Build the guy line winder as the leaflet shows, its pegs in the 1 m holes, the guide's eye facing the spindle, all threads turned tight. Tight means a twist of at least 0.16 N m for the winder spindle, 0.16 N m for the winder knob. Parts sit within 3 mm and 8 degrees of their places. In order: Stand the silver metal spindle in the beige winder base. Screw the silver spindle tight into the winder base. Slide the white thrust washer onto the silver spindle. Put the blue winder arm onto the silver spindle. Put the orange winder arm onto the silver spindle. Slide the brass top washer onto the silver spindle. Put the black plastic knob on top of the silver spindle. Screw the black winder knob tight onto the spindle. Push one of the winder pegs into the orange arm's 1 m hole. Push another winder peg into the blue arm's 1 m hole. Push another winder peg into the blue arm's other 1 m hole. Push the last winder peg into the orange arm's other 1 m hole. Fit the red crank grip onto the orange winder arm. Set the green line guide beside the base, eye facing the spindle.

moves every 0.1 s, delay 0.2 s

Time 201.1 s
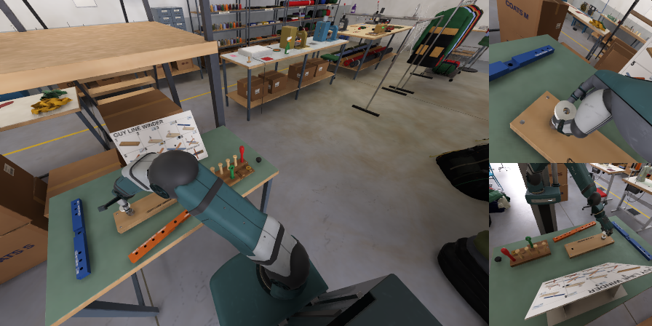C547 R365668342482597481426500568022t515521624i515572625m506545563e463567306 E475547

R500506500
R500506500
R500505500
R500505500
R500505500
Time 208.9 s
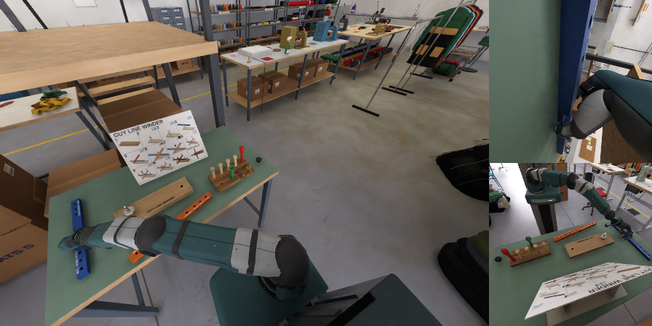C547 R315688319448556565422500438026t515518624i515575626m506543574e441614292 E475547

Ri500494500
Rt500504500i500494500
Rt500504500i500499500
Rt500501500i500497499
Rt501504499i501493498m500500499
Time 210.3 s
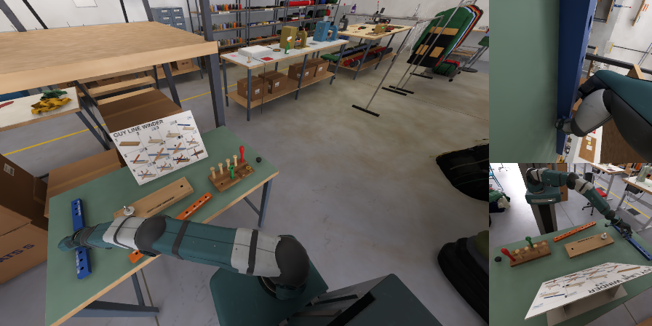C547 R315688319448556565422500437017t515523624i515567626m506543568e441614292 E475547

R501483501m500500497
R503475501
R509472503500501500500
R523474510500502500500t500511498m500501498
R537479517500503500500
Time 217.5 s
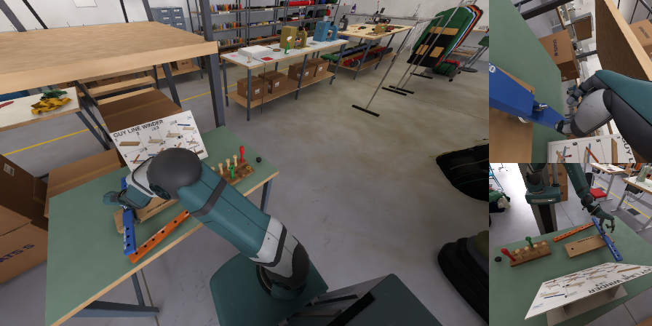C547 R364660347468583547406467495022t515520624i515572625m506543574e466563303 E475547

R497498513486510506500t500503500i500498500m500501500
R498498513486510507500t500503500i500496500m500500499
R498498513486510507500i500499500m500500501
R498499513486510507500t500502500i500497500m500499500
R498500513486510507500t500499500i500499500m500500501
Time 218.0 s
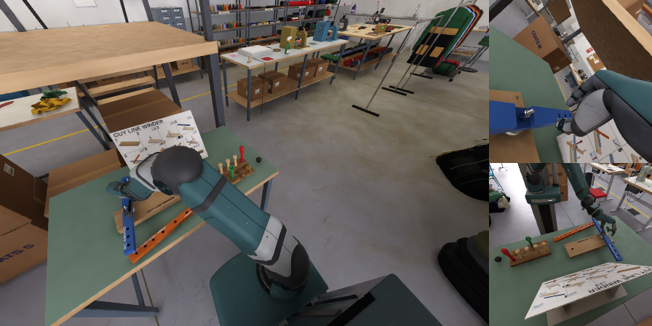C547 R362659353466589530412458523017t515524624i515569625m506544574e466565307 E475547

R498500513486510506500t500503499i500496499m500500499
R498500513487510506500t500501500i500499500m500501500
R498500513487510507500t500503500i500497500
R498500513487510508500t500501501i500500501
R498501513487510507500t500502500i500497500
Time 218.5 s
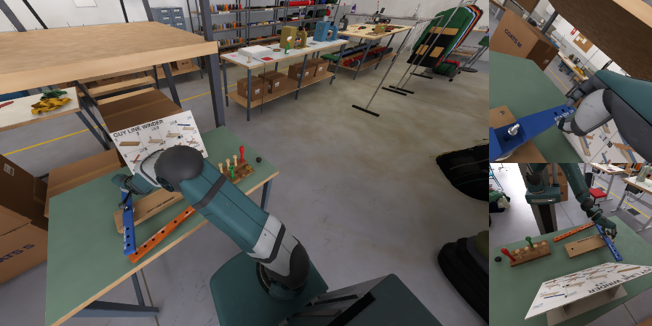C547 R360659360459590513425458550014t515526624i515567625m506544574e465567310 E475547

R499501513487510507500t499500500i500501500
R499500509492506505500
R500500503497502502500
hold
hold
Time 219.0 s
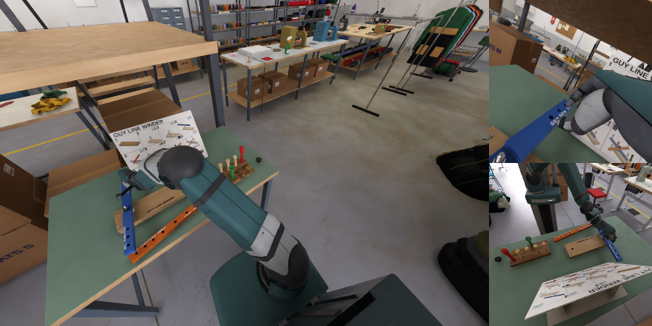C547 R359660364451587503436462567014t515527624i515567625m506544574e465570312 E475547

Rt501500500
hold
R500500503498502501500t501502500i500498500
R499501508492506504500t500506499i500494499m500500498
R498502511488509507500t500501500i500498500m500499500
R498503512487510508500t500505499i500495499m500500499
R499503512487510508500t500499500i499500500m500500501
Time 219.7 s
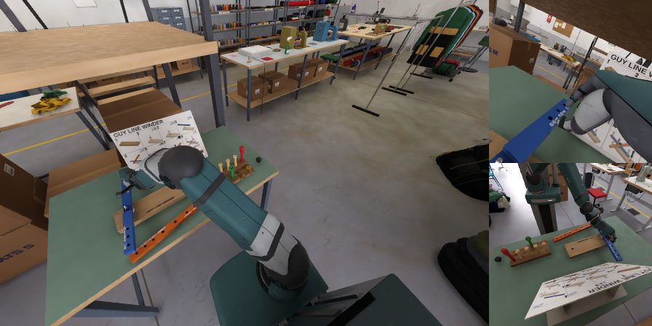C547 R359660366448585500442465574009t515530624i515564625m506544573e464571314 E475547

R499504513487510508500t500504499i500496499m500500499
R498505513487510508500t500498500i500501500m500500501
R498506513487510508500t500502500i500497500m500500499
R499507513487510508500t500498501i500502501m500500501
R499507513487510508500t500503500i500497500m500500499
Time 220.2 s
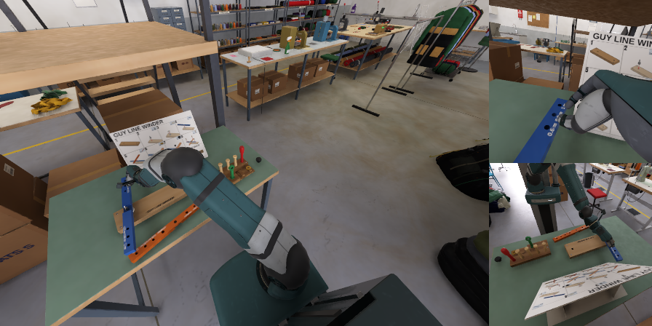C547 R357662372435575490462479590006t515531623i516562625m507544573e463576317 E475547

R499510512487510508500t500499500i500501500m500500501
R499514512487509508500t500503499i500496499m499500500
R499518509490507506500t500499500i500500501m500500501
R499518505495504504500t500503499i501496499m500500499
R497515500t500507499i501493498m500500497
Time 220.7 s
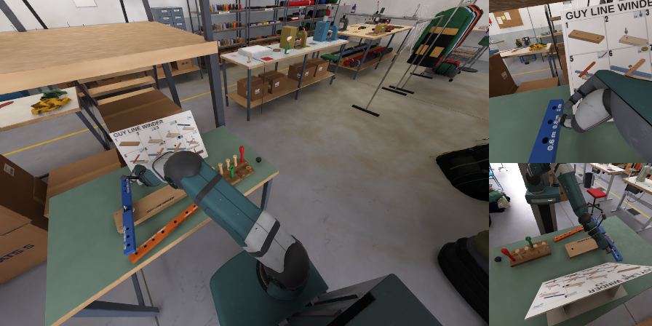C547 R355667378423562486481498598004t516532623i516560625m506544573e460583321 E475547

R493510497500499500500t500500501i500502500m500500501
R488505495500498500500
R483502493500498500500m500500502
R479500491501497500500
R479500489501497500500
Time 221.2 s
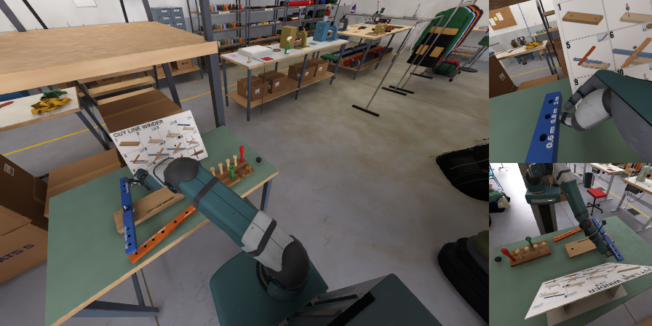C547 R351673377421560485481500598003t515534624i516560625m506543574e457589321 E475547

R482500489500497500500
R486500490
R489499492500498500500
R493500495
R496500497
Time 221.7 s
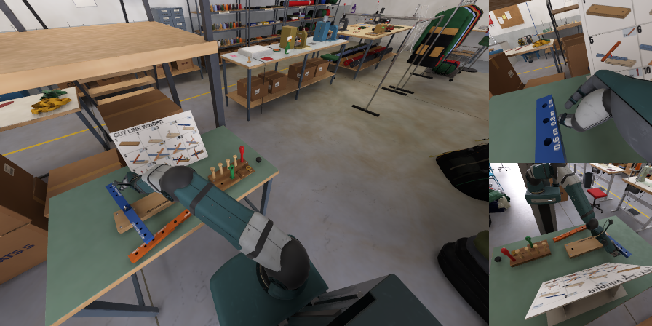C547 R341673371422560481476500597004t515533624i516561625m506544574e454594319 E475547

hold
hold
hold
R501492502
R505485503t500498500i500502500
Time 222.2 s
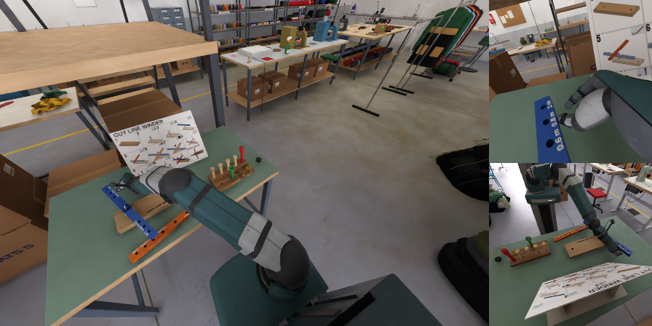C547 R340673370423560480475500597004t515533624i516561625m506544574e453595318 E475547

R518484497502499496500
R531487489505496492500t500496500i499504500
R540492482507494490500
R545498478507493488500t500495500i499505500
R547501476507492487500
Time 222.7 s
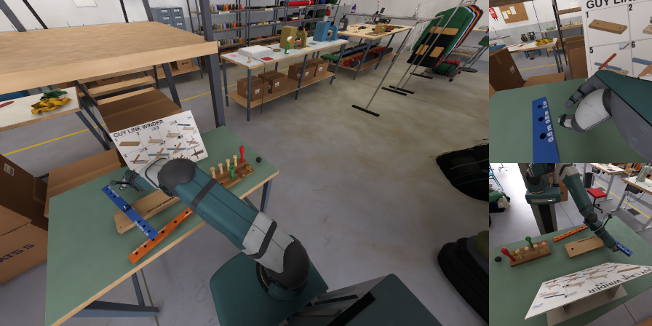C547 R352667367429568481471496595009t515529624i515564625m506544574e459580316 E475547

R548501475507491486500t500495500i500505500
R548501475507491486500
R547501475506491487500t500495500i500505500
R547501475506490487500i500503500
R547501475506490487500t500495500i500504500
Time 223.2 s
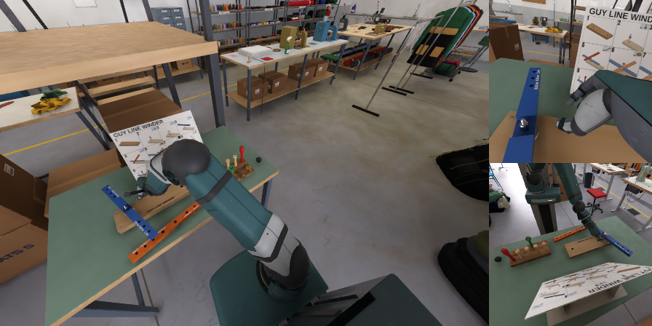C547 R379668355450585482455492589018t515524624i515570625m506544574e471562310 E475547

R547502474506489487500i500503500
R547502475505489487500t500495500i500505500
R547501475505489487500t500497500
R547502475504489487500t500496500i500504500
R541505478504490489500
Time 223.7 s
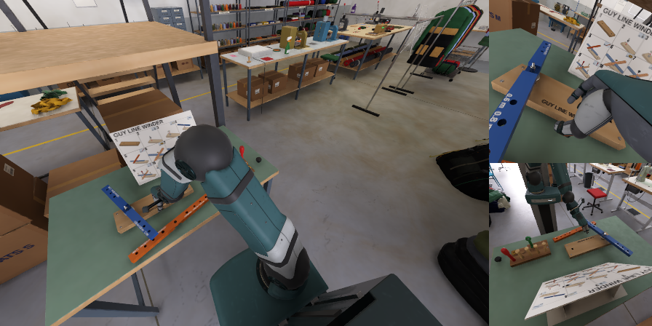C547 R405669342474595485437495578028t515517624i515577625m506544574e484549303 E475547

R533509482503491491500
R518514488501494494500
R505514494
R500509498
hold
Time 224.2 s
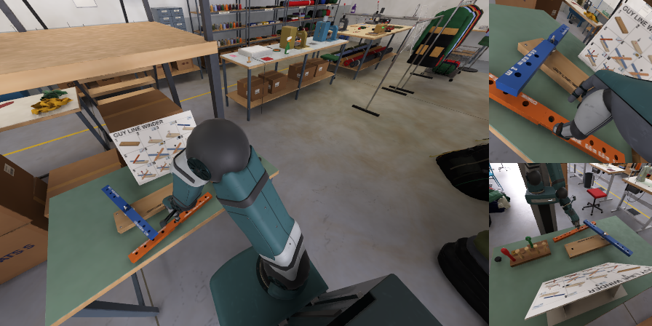C547 R420674334488598488428500569031t515515624i515579625m506544574e487547301 E475547

R500500500
hold
R500502500
R499507499
R499513498500499500500
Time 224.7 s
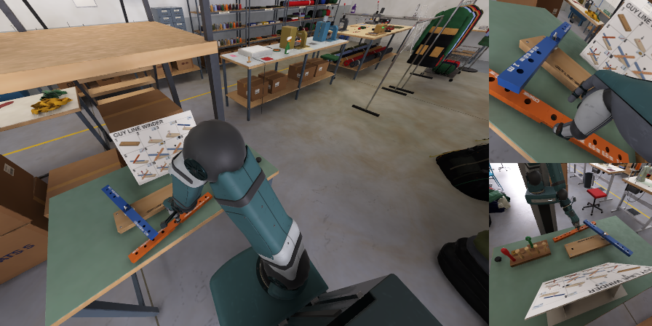C547 R420675334488598487428500569031t515515624i515579625m506544574e487547301 E475547

R498517498
R498518497500499500500
R498516497
R499512498
R499507500
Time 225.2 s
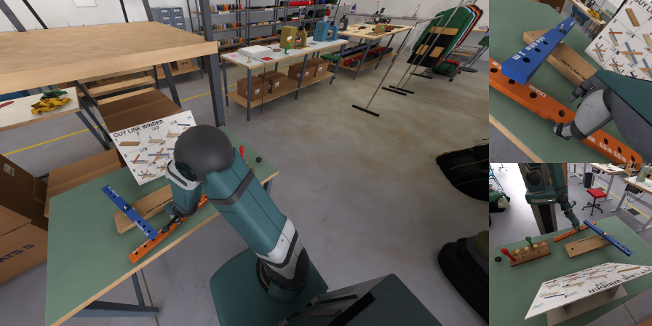C547 R419684333488598487427500568031t515515624i515579625m506544574e480552304 E475547

hold
R500500500
Rt500506500i500495500
hold
Ri500495500
Rt500504500i500495500
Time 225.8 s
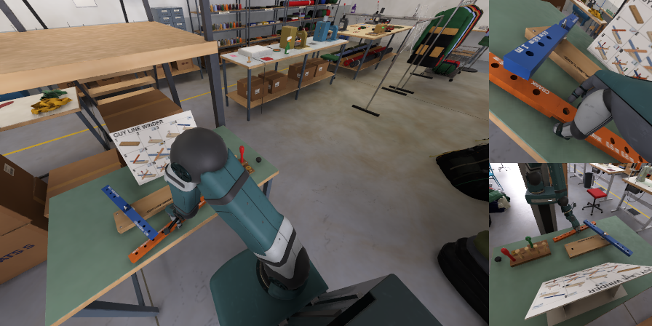C547 R418685332488598487427500568028t515517624i515577625m506544574e479553305 E475547

Rt500504500
Ri500496500
Rt500504500i500496500
Rt500499500i500496500
Rt500500499i499500500
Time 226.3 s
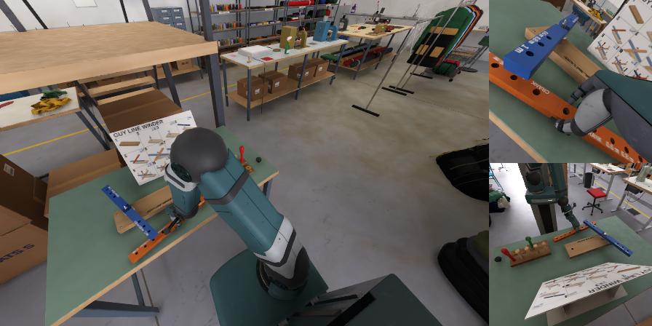C547 R418685332488598487427500568019t515523624i515570625m506543574e479553305 E475547

Rt500504499i500497499
Rt501509498i501493498m500500497
Rt501512498i502490498
Ri501491498m500500497
Rt501510498m500500497
Rm500500497
Rm500500497
Rm500500497
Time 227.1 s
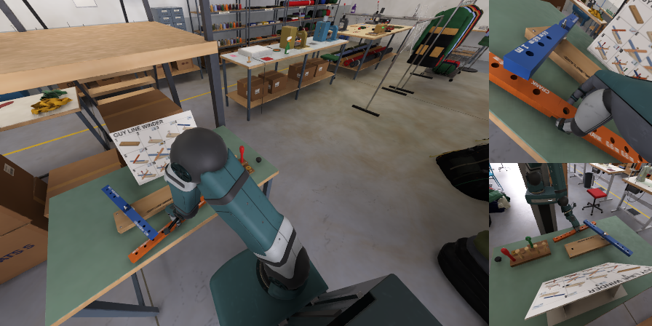C547 R418685332488598487427500568017t515524624i515569625m506544569e479553305 E475547

R500498500
R501494498500499500500m500500497
R504490494
R511492483500498500500
R516493474500496500500m500501498
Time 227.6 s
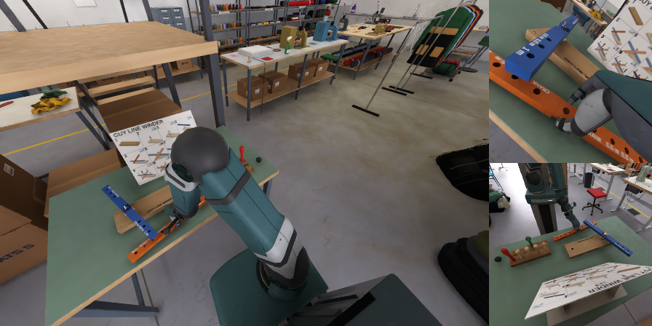C547 R419683331488598487426500567017t515524624i515569625m507544565e480552304 E475547

R515485475500496500500
R509473482500497500500
R499464492
R488461500
R473465508500499500500
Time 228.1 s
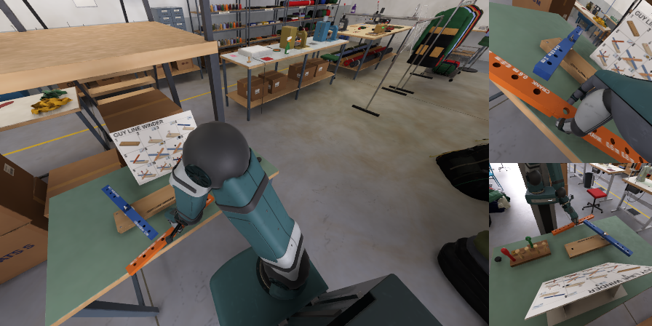C547 R424672322489598487423499563017t515524624i515569625m506545563e491543295 E475547

R462471513500498500500
R455481515
R453488516500499500500
R452494517500499500500
R452497517
